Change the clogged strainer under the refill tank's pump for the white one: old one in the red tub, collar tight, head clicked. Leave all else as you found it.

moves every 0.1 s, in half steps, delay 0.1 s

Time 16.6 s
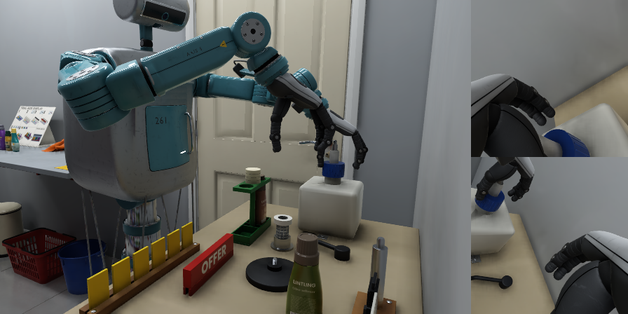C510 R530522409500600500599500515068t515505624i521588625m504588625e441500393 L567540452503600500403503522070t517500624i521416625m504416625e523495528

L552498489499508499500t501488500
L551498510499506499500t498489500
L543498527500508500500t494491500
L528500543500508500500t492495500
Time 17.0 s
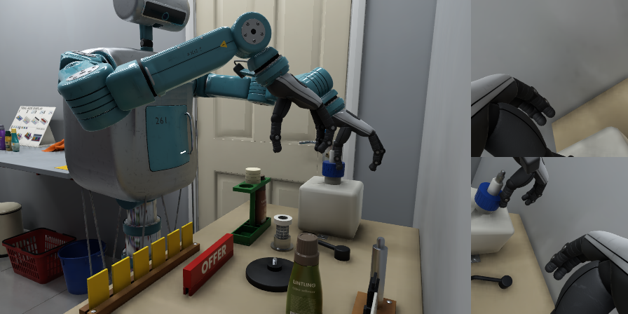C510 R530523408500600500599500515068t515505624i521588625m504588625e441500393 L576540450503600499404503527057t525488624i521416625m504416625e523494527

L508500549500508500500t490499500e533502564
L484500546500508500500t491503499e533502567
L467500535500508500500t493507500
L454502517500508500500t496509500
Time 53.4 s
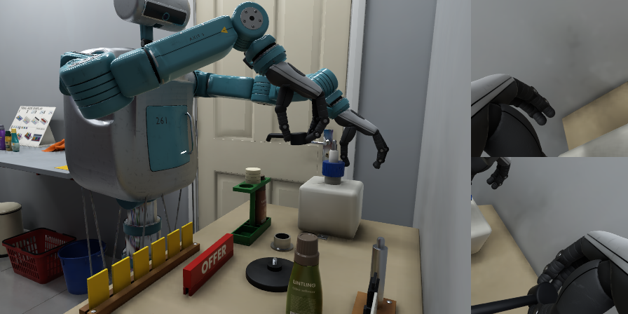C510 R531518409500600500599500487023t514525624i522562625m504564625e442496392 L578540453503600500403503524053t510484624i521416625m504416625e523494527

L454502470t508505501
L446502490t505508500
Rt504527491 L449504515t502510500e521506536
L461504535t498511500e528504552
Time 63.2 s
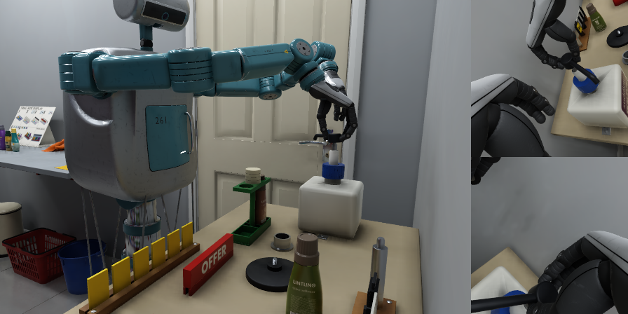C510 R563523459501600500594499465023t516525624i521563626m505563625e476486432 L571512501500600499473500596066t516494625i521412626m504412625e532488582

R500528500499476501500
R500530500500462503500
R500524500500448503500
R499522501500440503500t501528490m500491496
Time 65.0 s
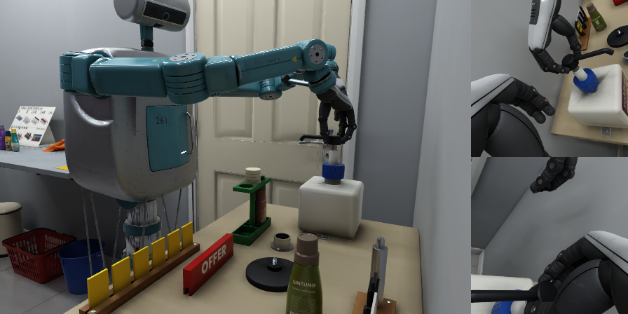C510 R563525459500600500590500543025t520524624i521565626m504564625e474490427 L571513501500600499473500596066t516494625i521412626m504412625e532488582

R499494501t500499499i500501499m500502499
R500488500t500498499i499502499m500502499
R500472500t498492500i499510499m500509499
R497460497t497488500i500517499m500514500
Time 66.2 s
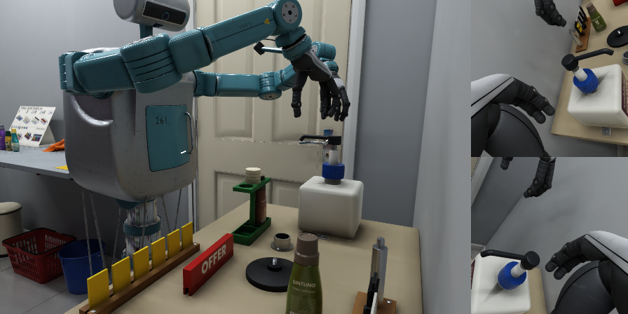C510 R542506442501600500590499543070t515504624i521589625m504589625e459485405 L571513501500600499473500596066t516494625i521412626m504412625e532488582

R478494482
hold
R500500500
hold
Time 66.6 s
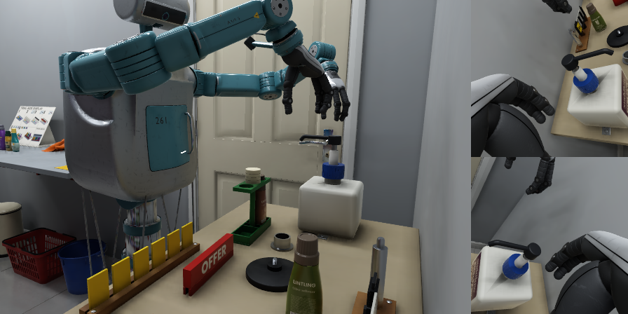C510 R539506440500600500590500543070t515504624i521589625m504589625e457485403 L571513501500600499473500596066t516494625i521412626m504412625e532488582

hold
hold
hold
hold
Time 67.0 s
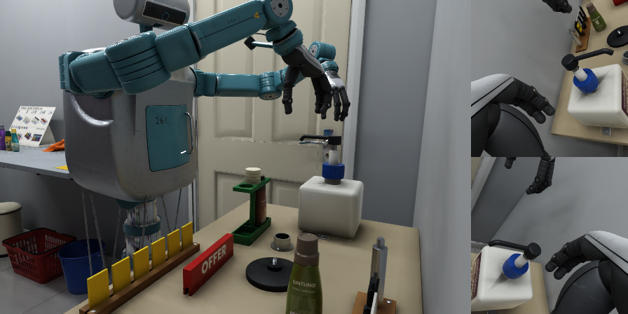C510 R539506440500600500590500543070t515504624i521589625m504589625e457485403 L571513501500600499473500596066t516494625i521412626m504412625e532488582

hold
hold
hold
hold
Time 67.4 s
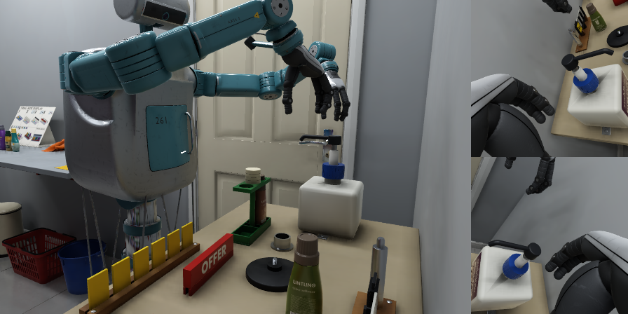C510 R539506440500600500590500543070t515504624i521589625m504589625e457485403 L571513501500600499473500596066t516494625i521412626m504412625e532488582

done
